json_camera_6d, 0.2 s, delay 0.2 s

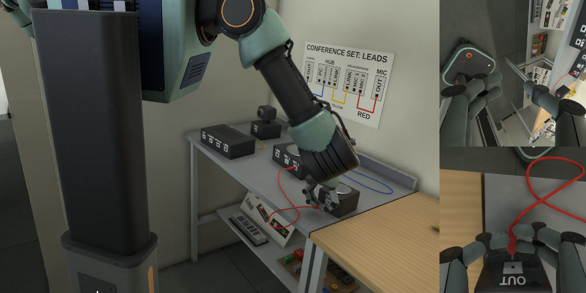R 312 196 1041, -8 93 36, -60 -33 73, 4, tips 0 -12 129, 12 8 130, -12 9 131. L -400 -76 1259, 55 80 25, 80 -59 11, 30, tips 0 24 146, 12 -23 147, -12 -23 147. Base. Camera 608, 3 -92 -39
{"right": {"position": [0.312, 0.196, 1.041], "rotation": [-0.797, 0.157, -0.583, -0.599, -0.330, 0.730], "gripper": 0.004, "thumb": [0.000, -0.012, 0.129], "index": [0.012, 0.008, 0.130], "middle": [-0.012, 0.009, 0.131]}, "left": {"position": [-0.400, -0.076, 1.259], "rotation": [-0.232, -0.138, 0.963, 0.802, -0.587, 0.109], "gripper": 0.030, "thumb": [0.000, 0.024, 0.146], "index": [0.012, -0.023, 0.147], "middle": [-0.012, -0.023, 0.147]}, "base": [0.000, 0.000, 0.000]}

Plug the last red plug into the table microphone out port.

{"right": {"position": [0.323, 0.193, 1.049], "rotation": [-0.790, 0.209, -0.577, -0.613, -0.323, 0.722], "gripper": 0.000, "thumb": [0.000, 0.001, 0.120], "index": [0.012, -0.002, 0.124], "middle": [-0.012, -0.002, 0.124]}, "left": {"position": [-0.400, -0.076, 1.259], "rotation": [-0.232, -0.137, 0.963, 0.802, -0.587, 0.110], "gripper": 0.030, "thumb": [0.000, 0.024, 0.146], "index": [0.012, -0.023, 0.147], "middle": [-0.012, -0.023, 0.147]}, "base": [0.000, 0.000, 0.000]}
